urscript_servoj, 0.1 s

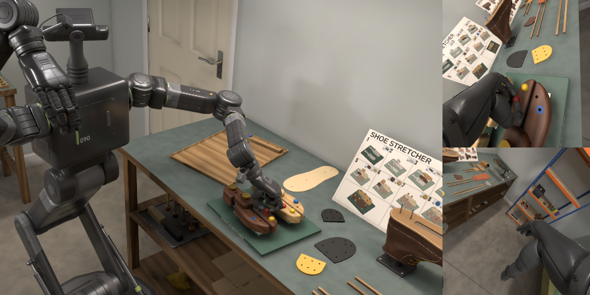R joints 128 48 -64 82 -94 115 -147, 423 -306 578, 0 0 -100, 100 0 0, 96, tips 15 -12 123, 21 106 124, 4 106 125, -13 107 122, -28 104 102. L joints 71 55 -80 98 40 -76 81, 543 332 82, 0 0 -100, -85 -52 -1, 5, tips 18 -32 106, 18 -60 108, 6 -44 66, -10 -41 59, -21 -40 53. Torso joints 303. Base. Camera 1285 -775 1022, -58 67 -47, 73 68 6
servoj([2.2356, 0.8372, -1.1131, 1.4361, -1.6452, 2.0134, -2.5628]) # right
rq_move(0) # right
set_thumb([0.015, -0.012, 0.123]) # right
set_index([0.021, 0.106, 0.124]) # right
set_middle([0.004, 0.106, 0.125]) # right
set_ring([-0.013, 0.107, 0.122]) # right
set_little([-0.028, 0.104, 0.102]) # right
servoj([1.2387, 0.9591, -1.4049, 1.7153, 0.6983, -1.3245, 1.4135]) # left
rq_move(240) # left
set_thumb([0.018, -0.032, 0.106]) # left
set_index([0.018, -0.060, 0.108]) # left
set_middle([0.006, -0.044, 0.066]) # left
set_ring([-0.010, -0.041, 0.059]) # left
set_little([-0.021, -0.040, 0.053]) # left
set_torso([0.303])
set_base([0.000, 0.000, 0.0000])

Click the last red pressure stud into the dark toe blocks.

servoj([1.2361, 0.9588, -1.4056, 1.7142, 0.6964, -1.3216, 1.4145]) # left
rq_move(255) # left
set_thumb([0.017, -0.036, 0.103]) # left
set_index([0.019, -0.054, 0.105]) # left
set_middle([0.007, -0.044, 0.066]) # left
set_little([-0.021, -0.041, 0.054]) # left
set_base([0.000, 0.000, 0.0003])
